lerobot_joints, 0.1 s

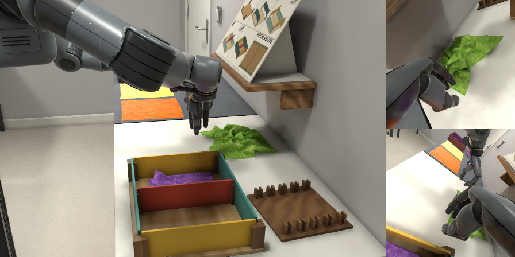R joints 40 61 -65 113 73 -41 -16, 494 -99 963, -2 0 -100, 33 94 -1, 23, tips 17 27 123, 25 67 125, 6 66 125, -14 67 121. L joints 21 23 -23 82 40 -57 -18, 621 168 900, 0 0 -100, -78 62 0, 23, tips 17 -27 123, 25 -66 125, 6 -66 125, -14 -67 121. Torso joints 817. Base. Camera 39 -1104 1416, 37 84 -38, 91 -40 0
{"right_j1.pos": 39.9, "right_j2.pos": 60.6, "right_j3.pos": -64.5, "right_j4.pos": 113.1, "right_j5.pos": 72.8, "right_j6.pos": -41.4, "right_j7.pos": -16.0, "right_grip.pos": 24, "right_thumb_x.pos": 17.1, "right_thumb_y.pos": 27.2, "right_thumb_z.pos": 123.4, "right_index_x.pos": 25.3, "right_index_y.pos": 66.7, "right_index_z.pos": 124.7, "right_middle_x.pos": 5.6, "right_middle_y.pos": 66.2, "right_middle_z.pos": 124.7, "right_ring_x.pos": -14.4, "right_ring_y.pos": 67.0, "right_ring_z.pos": 120.6, "left_j1.pos": 21.1, "left_j2.pos": 22.6, "left_j3.pos": -22.9, "left_j4.pos": 81.6, "left_j5.pos": 39.7, "left_j6.pos": -57.1, "left_j7.pos": -18.0, "left_grip.pos": 24, "left_thumb_x.pos": 16.9, "left_thumb_y.pos": -27.1, "left_thumb_z.pos": 123.5, "left_index_x.pos": 25.3, "left_index_y.pos": -66.2, "left_index_z.pos": 125.0, "left_middle_x.pos": 5.6, "left_middle_y.pos": -66.3, "left_middle_z.pos": 125.0, "left_ring_x.pos": -14.4, "left_ring_y.pos": -66.9, "left_ring_z.pos": 120.8, "t1.pos": 817.4, "forward.pos": 0.0, "left.pos": 0.0, "turn_left.pos": 0.0}

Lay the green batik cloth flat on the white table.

{"right_j1.pos": 36.8, "right_j2.pos": 54.8, "right_j3.pos": -63.3, "right_j4.pos": 111.4, "right_j5.pos": 51.2, "right_j6.pos": -42.7, "right_j7.pos": 10.2, "right_grip.pos": 24, "right_thumb_x.pos": 17.1, "right_thumb_y.pos": 27.3, "right_thumb_z.pos": 123.4, "right_index_x.pos": 25.4, "right_index_y.pos": 66.7, "right_index_z.pos": 124.8, "right_middle_x.pos": 5.6, "right_middle_y.pos": 66.1, "right_middle_z.pos": 124.7, "right_ring_x.pos": -14.5, "right_ring_y.pos": 67.0, "right_ring_z.pos": 120.6, "left_j1.pos": 24.1, "left_j2.pos": 20.9, "left_j3.pos": -24.2, "left_j4.pos": 77.4, "left_j5.pos": 40.3, "left_j6.pos": -56.0, "left_j7.pos": -19.2, "left_grip.pos": 24, "left_thumb_x.pos": 16.9, "left_thumb_y.pos": -26.8, "left_thumb_z.pos": 123.5, "left_index_x.pos": 25.2, "left_index_y.pos": -66.2, "left_index_z.pos": 125.0, "left_middle_x.pos": 5.6, "left_middle_y.pos": -66.3, "left_middle_z.pos": 125.0, "left_ring_x.pos": -14.6, "left_ring_y.pos": -66.8, "left_ring_z.pos": 120.8, "t1.pos": 817.3, "forward.pos": 0.0, "left.pos": 0.0, "turn_left.pos": 0.0}
